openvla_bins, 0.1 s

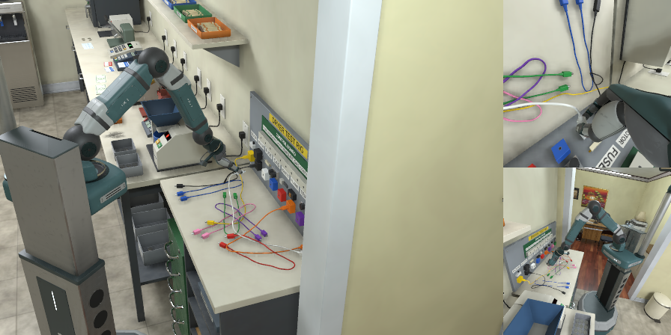R -52 15 2096, 80 57 19, -25 3 97, 1, tips 15 36 124, 16 59 125, 7 45 63. Base. Camera 2007, 0 -87 -50

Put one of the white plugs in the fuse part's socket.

136 130 142 128 128 128 0 128 130 126 129 126 126 128 128 128 128 128 128
